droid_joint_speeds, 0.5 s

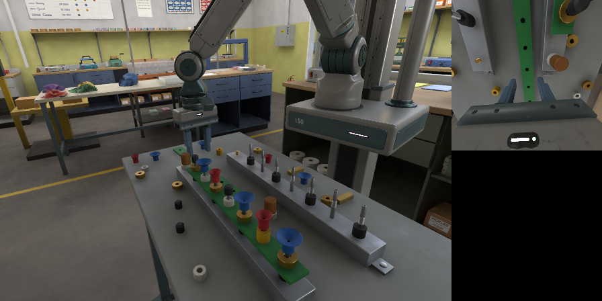R joints -6 44 -30 106 33 40 54, 541 -138 55, -1 0 -100, 99 -11 -1, 44. Torso joints 529. Base. Camera 887 412 326, -58 -72 -40, -77 64 -4

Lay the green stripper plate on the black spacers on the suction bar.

[0.01, 0.02, 0.01, -0.01, 0.01, -0.01, 0.00, 0.60, 0.000, 0.000, 0.000, 0.000]
